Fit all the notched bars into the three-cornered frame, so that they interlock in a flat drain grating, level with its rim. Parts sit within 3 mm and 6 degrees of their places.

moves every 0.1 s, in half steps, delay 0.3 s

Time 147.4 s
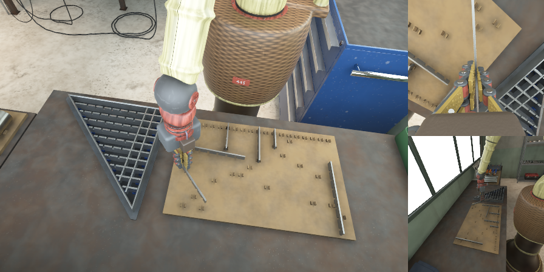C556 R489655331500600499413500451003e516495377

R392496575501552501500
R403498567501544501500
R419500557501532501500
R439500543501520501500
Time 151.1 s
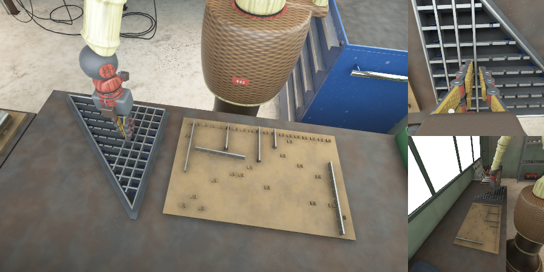C556 R445663360499600500401499516012e486503394

R508482500
R517468497
R540464489
R565472484
R592480474
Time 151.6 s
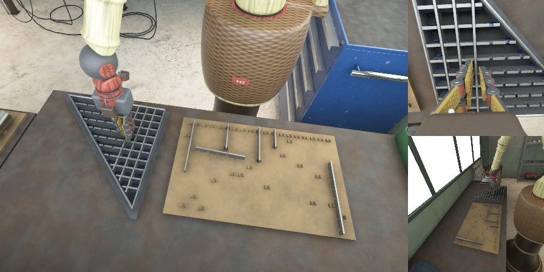C556 R446662360499600500401499516012e487502394

R611488467
R623492463
R629496463
R629496463
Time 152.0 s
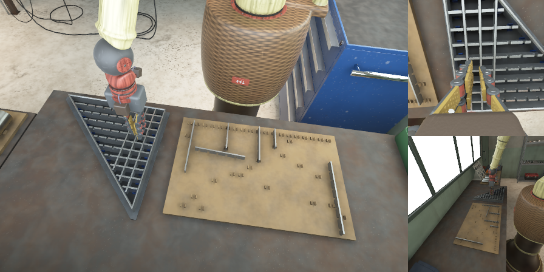C556 R459657356499600500401499516012e496495392

R630498464500498497500
R629498463
R628498462
R628496462
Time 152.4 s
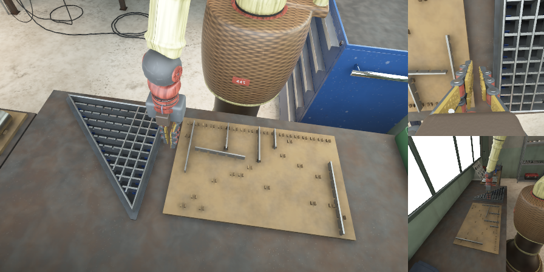C556 R486656348498600500401498516012e511492385

R628496462
R629498463497498497500
R629498463
R628498462
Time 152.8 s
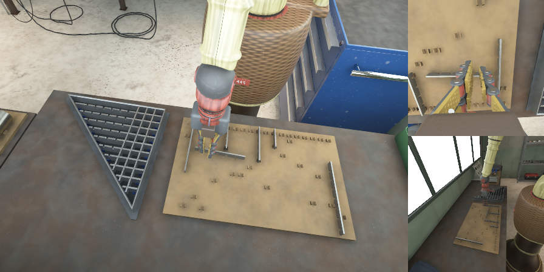C556 R514656340498600500401498515012e528491379

R626498460
R626498460500498497500
R625496462
R626496460
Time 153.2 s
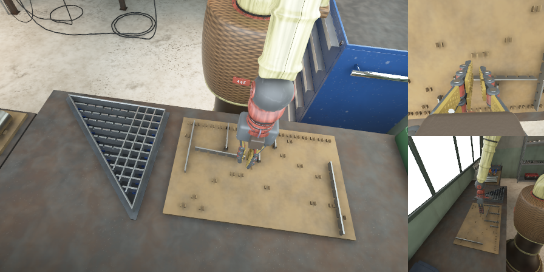C556 R542656332499600500401499514012e546491374

R628498462
R628498462
R625498462
R613500464499498496500
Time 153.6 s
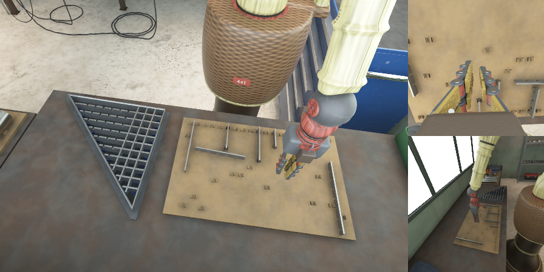C556 R570656324499600500401499514012e564494371

R595506471
R571510478
R548514483
R526516492
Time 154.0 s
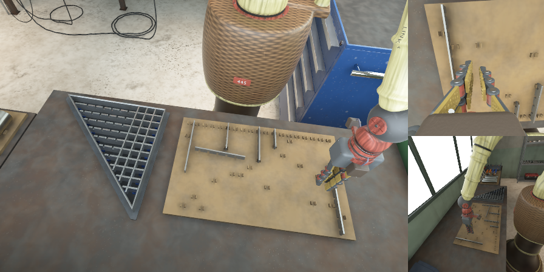C556 R597657316499600500401499513012e579498369

R509516497
R501510501
hold
hold
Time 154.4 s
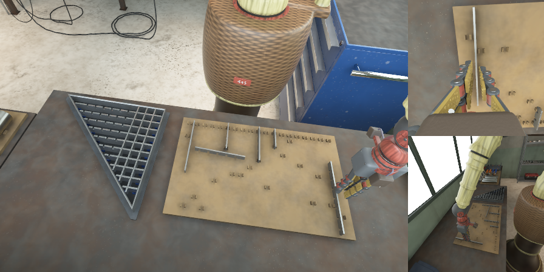C556 R609660312500600500401500513012e586504367

hold
R499496501
hold
R496496501
hold
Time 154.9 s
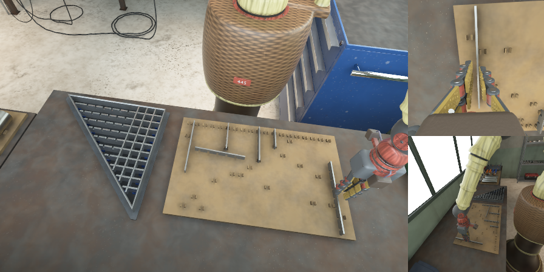C556 R609662312501600500401501513012e586505367

hold
R497496503
hold
hold
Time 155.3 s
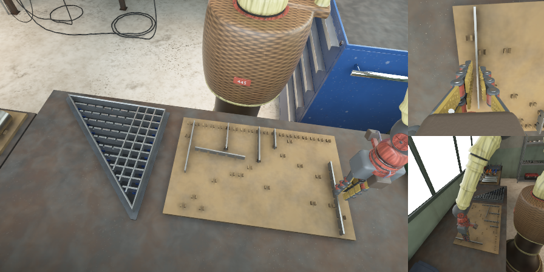C556 R609662312501600500401501513012e586505367

R497504503
R496514504
R496516504
R499510501
R499506501
R497504503
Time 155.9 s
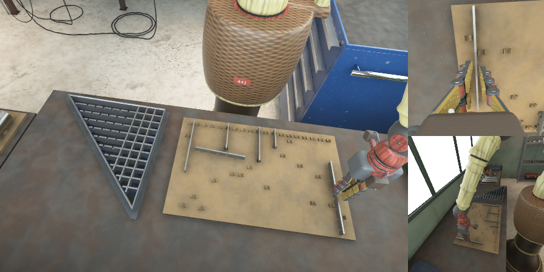C556 R608664312501600500401501513012e586506366

hold
R500498503
R500496503500500500488
hold
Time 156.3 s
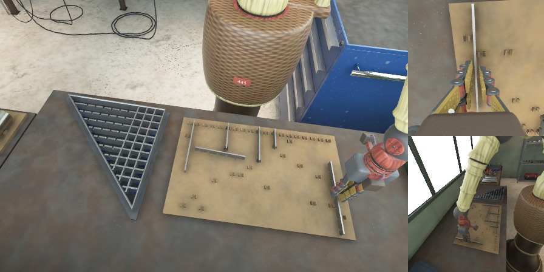C556 R608666312501600500401501513012e586508365

hold
hold
hold
hold
hold
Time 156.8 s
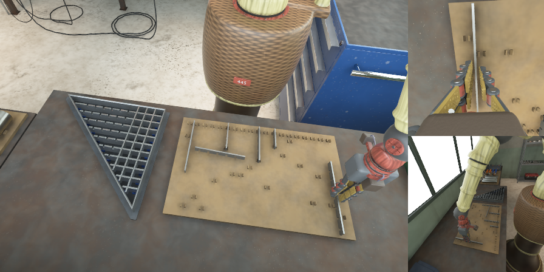C556 R608666312500600500401500513012e586508365

hold
hold
hold
hold
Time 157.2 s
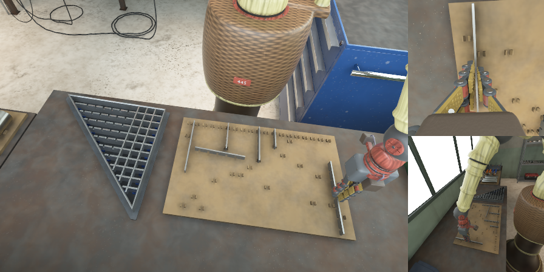C556 R608666312500600500401501513004e586508365

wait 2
R499484501
R499472501
R499462501
R496460504
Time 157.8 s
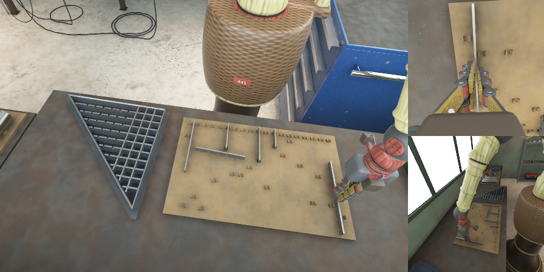C556 R608666312500600500401500513003e586508365

R482460507
R462466515
R436474523
R415482530
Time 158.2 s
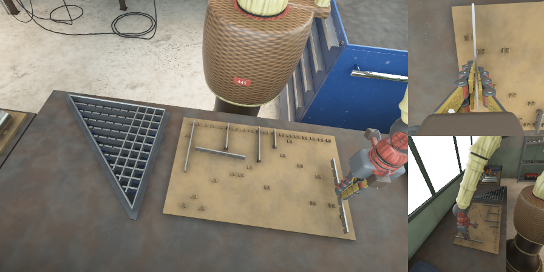C556 R608660312501600499401501513003e585503367

R394490537
R379494543500502503500
R375494544
R374496545
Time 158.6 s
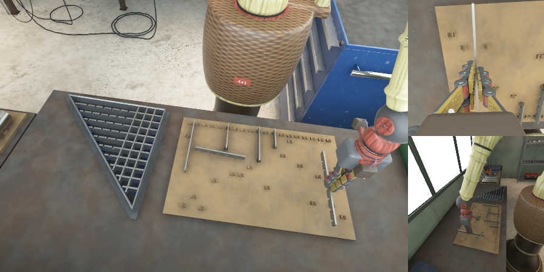C556 R595655316501600499401501513003e577497370

R374496545
R374496545501502501500
R372496544
R372498544
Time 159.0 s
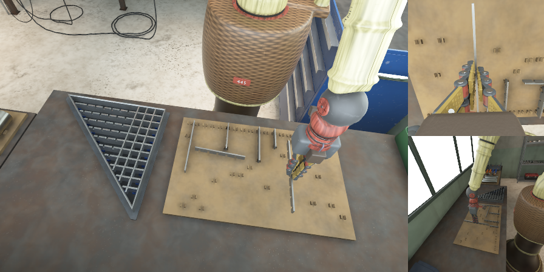C556 R569655325501600499401501513003e562492373

R372498544
R374496543
R374496543
R374496543500502503500
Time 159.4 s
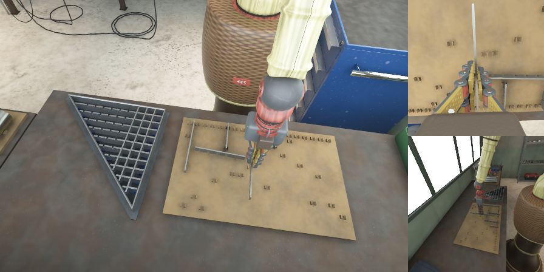C556 R541655333501600499401501514003e544489376

R372496544
R372496544
R371498543
R372498541
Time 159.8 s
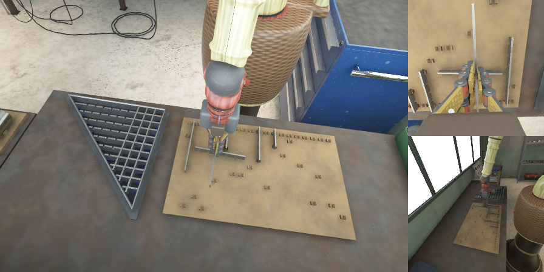C556 R513655342501600499401501515003e527489381

R372498541
R372496541501502501500
R372496541
R375496541
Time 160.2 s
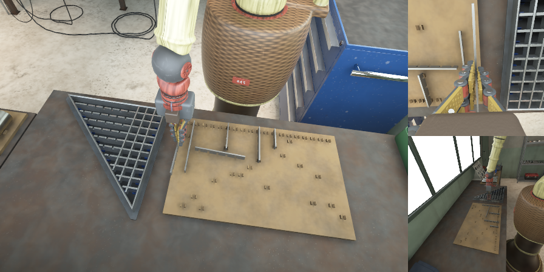C556 R486655351501600499401501515003e510490387

R388498537
R404498530
R428500523
R449500516
